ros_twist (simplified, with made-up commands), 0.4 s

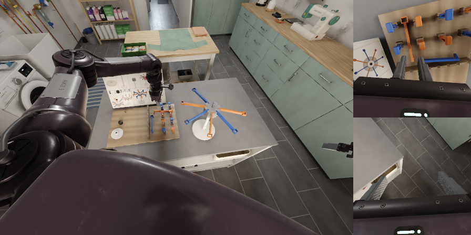R 431 -466 1224, 51 -23 -83, -12 -97 20, 110. L 548 322 1000, -1 0 -100, -97 -23 1, 24. Base. Head 22 57. Camera 120 25 1609, 50 20 -84, 37 -93 0

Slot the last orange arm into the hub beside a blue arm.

right_twist: {linear: {x: 0.000, y: 0.001, z: 0.000}, angular: {x: 0.00, y: 0.00, z: 0.00}}
right_gripper: {position: 0.110}
left_twist: {linear: {x: -0.005, y: 0.041, z: -0.079}, angular: {x: 0.01, y: 0.00, z: 0.61}}
left_gripper: {position: 0.024}
cmd_vel: {linear: {x: 0.000, y: 0.000}, angular: {z: 0.000}}
head: {pan: 0.00, tilt: 0.00}
